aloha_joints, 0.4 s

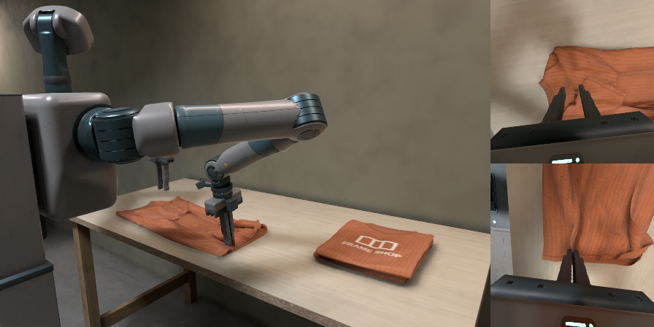R joints 97 40 -126 133 -118 64 10, 457 -195 27, 14 0 -99, 99 -1 14, 5. L joints 93 52 -104 100 90 -78 -133, 607 336 101, 0 0 -100, -1 -100 0, 34. Torso joints 708. Base. Camera -356 -938 503, 76 62 -19, 63 -78 -3
[1.624, 0.910, -1.814, 1.750, 1.564, -1.366, -2.315, 0.27, 1.689, 0.697, -2.204, 2.317, -2.063, 1.123, 0.179, 0.04, 0.708, 0.000, 0.000, 0.000]

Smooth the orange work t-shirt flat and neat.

[1.624, 0.909, -1.814, 1.751, 1.564, -1.366, -2.314, 0.27, 1.684, 0.724, -2.184, 2.321, -2.054, 1.138, 0.150, 0.05, 0.708, 0.000, 0.000, 0.000]
